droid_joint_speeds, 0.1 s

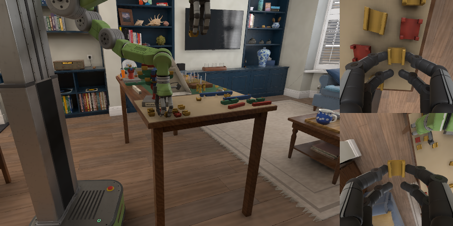R joints 0 38 62 15 117 152 23, 640 -199 1200, 0 1 -100, -6 100 1, 27, tips 18 -21 147, 18 22 147, -18 15 146, -18 -15 145. L joints -32 20 27 32 151 96 -66, 508 -66 840, 0 0 -100, 35 -94 0, 26, tips 18 21 146, 18 -21 146, -18 -12 144, -18 12 144. Torso joints 841. Base. Camera 507 -979 1158, 3 94 -33, 100 -4 -1

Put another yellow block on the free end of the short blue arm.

[0.00, 0.00, 0.00, 0.00, 0.00, 0.00, 0.00, 0.91, 0.000, 0.000, 0.000, 0.000, 0.000, 0.000, 0.000, 0.000, 0.000, 0.000, 0.000, 0.000, 0.00, 0.00, 0.00, 0.00, 0.00, 0.00, 0.00, 0.91, 0.000, 0.000, 0.000, 0.000, 0.012, -0.007, 0.000, 0.000, 0.000, 0.000, 0.000, 0.000, 0.000, 0.000, 0.000, 0.00]
